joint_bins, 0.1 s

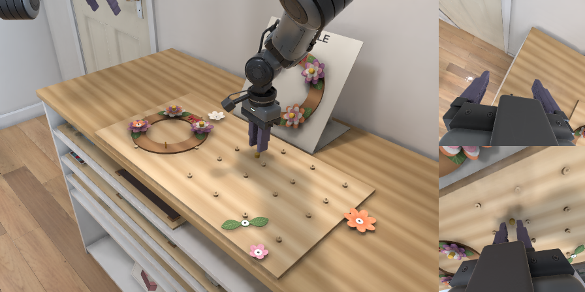R joints -11 57 -35 100 -46 -40 119, 227 -366 50, 0 0 -100, -46 -89 0, 23. L joints 5 2 29 99 -53 -75 25, 508 380 222, 45 0 -89, 0 -100 0, 94. Torso joints 787. Base. Camera -539 -684 612, 72 40 -57, 49 -87 0

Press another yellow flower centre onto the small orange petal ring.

128 126 127 125 131 128 125 61 128 128 128 128 128 128 128 255 128 128 128 128
